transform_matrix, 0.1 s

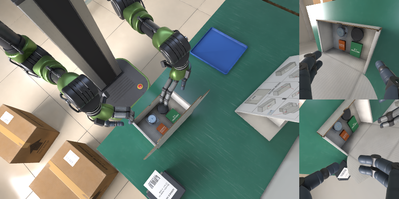R 522 -133 205, 57 34 -75, 41 67 62, 36, tips 0 -27 129, 12 26 131, -12 26 131. L 560 85 159, 21 -48 -85, 0 87 -49, 119, tips 0 68 146, 12 -68 147, -12 -67 147. Base. Camera 721 -118 846, -30 16 -94, 70 70 -11
right matrix: -0.716 0.408 0.566 0.522 0.655 0.674 0.343 -0.133 -0.241 0.616 -0.750 0.205; gripper: 0.036; thumb: 0.000 -0.027 0.129; index: 0.012 0.026 0.131; middle: -0.012 0.026 0.131
left matrix: -0.978 0.001 0.210 0.560 -0.102 0.869 -0.484 0.085 -0.183 -0.494 -0.850 0.159; gripper: 0.119; thumb: 0.000 0.068 0.146; index: 0.012 -0.068 0.147; middle: -0.012 -0.067 0.147
base: 0.000 0.000 0.000

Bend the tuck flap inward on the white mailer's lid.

right matrix: -0.660 0.452 0.600 0.534 0.716 0.620 0.320 -0.123 -0.228 0.641 -0.733 0.216
left matrix: -0.978 0.001 0.209 0.559 -0.103 0.869 -0.483 0.085 -0.183 -0.494 -0.850 0.154; gripper: 0.111; thumb: 0.000 0.064 0.146; index: 0.012 -0.064 0.147; middle: -0.012 -0.062 0.147
